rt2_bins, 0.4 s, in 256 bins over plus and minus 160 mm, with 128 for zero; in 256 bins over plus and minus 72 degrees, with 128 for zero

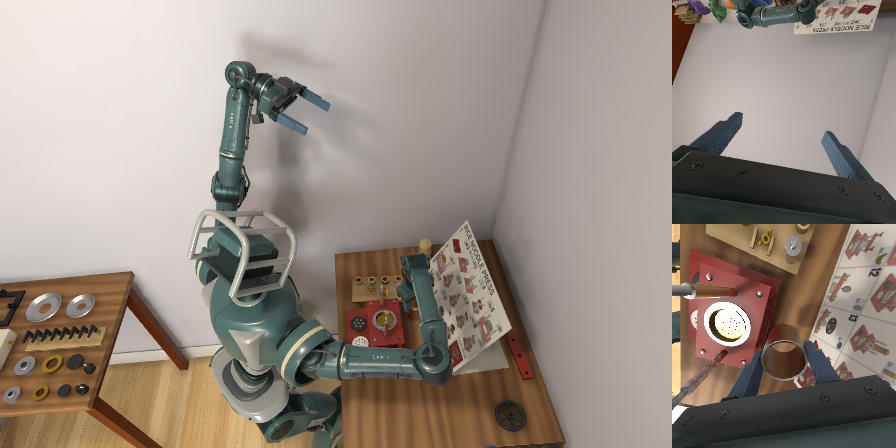R 439 -243 952, 1 0 -100, 99 -15 1, 55. L 347 18 1596, 33 -86 -39, 91 40 -10, 110. Base. Camera -181 -744 2212, 39 55 -73, 74 -66 -10

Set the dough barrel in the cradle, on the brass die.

0 77 162 142 128 128 106 150 128 128 128 128 128 128 0 128 128 128
